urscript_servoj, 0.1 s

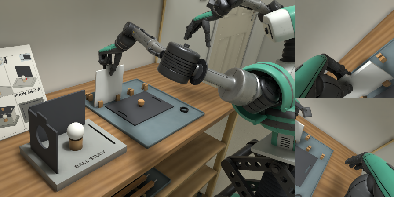R joints 140 13 -83 96 -91 97 -97, 454 77 1098, 0 0 -100, 100 0 0, 96, tips 15 -12 123, 21 106 124, 4 106 125, -13 107 122, -28 104 102. L joints -37 122 53 88 82 -59 33, 649 377 940, -1 14 -99, -100 -9 0, 0, tips 17 -37 125, 29 -52 126, 7 -53 124, -9 -40 61, -21 -40 55. Torso joints 144. Base. Camera -208 1022 1395, 61 -64 -47, -67 -73 12
servoj([2.4504, 0.2279, -1.4448, 1.6841, -1.5838, 1.6927, -1.6877]) # right
rq_move(0) # right
set_thumb([0.015, -0.012, 0.123]) # right
set_index([0.021, 0.106, 0.124]) # right
set_middle([0.004, 0.106, 0.125]) # right
set_ring([-0.013, 0.107, 0.122]) # right
set_little([-0.028, 0.104, 0.102]) # right
servoj([-0.6479, 2.1264, 0.9221, 1.5341, 1.4396, -1.0290, 0.5796]) # left
rq_move(255) # left
set_thumb([0.017, -0.037, 0.125]) # left
set_index([0.029, -0.052, 0.126]) # left
set_middle([0.007, -0.053, 0.124]) # left
set_ring([-0.009, -0.040, 0.061]) # left
set_little([-0.021, -0.040, 0.055]) # left
set_torso([0.144])
set_base([0.000, 0.000, 0.0000])

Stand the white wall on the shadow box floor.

servoj([2.4506, 0.2290, -1.4444, 1.6861, -1.5835, 1.6929, -1.6866]) # right
servoj([-0.6117, 2.1411, 0.9402, 1.5065, 1.4830, -1.0728, 0.5360]) # left
set_thumb([0.019, -0.069, 0.109]) # left
set_index([0.019, -0.036, 0.118]) # left
set_middle([0.005, -0.041, 0.117]) # left
set_ring([-0.009, -0.040, 0.059]) # left
set_little([-0.020, -0.040, 0.054]) # left
